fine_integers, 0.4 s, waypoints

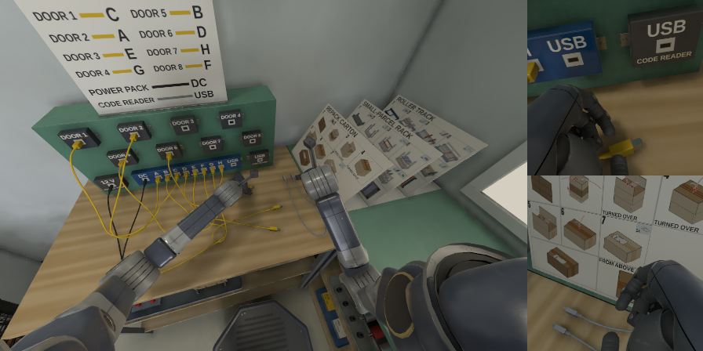R 508 -231 175, 60 28 -75, 24 -96 -16, 14, tips 17 27 106, 17 67 108, 6 43 74, -10 41 66, -22 39 60. L 601 -26 31, 19 -45 -87, -95 -29 -5, 11, tips 17 -28 106, 18 -65 107, 6 -44 74, -10 -40 66, -21 -39 60. Base. Head -9 48. Camera 111 -13 648, 66 -11 -74, -16 -99 0
50837,-23147,17469,-27237,-2578,-9738,1386,1741,2658,10640,1747,6740,10806,629,4348,7420,-989,4057,6596,-2157,3940,5960,60124,-2559,3112,22546,-16888,6292,1139,1740,-2832,10601,1790,-6543,10748,648,-4398,7443,-1003,-4036,6586,-2144,-3947,5963,0,0,0,-1643,8342

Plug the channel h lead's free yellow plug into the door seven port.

50857,-23150,17458,-27251,-2587,-9737,1393,1744,2642,10641,1749,6743,10801,628,4350,7430,-991,4061,6610,-2124,3968,5878,61069,-2350,510,22580,-16792,5916,1148,1743,-2813,10610,1788,-6555,10754,648,-4399,7453,-1005,-4035,6592,-2122,-3950,5972,0,1,-2,-1668,8342
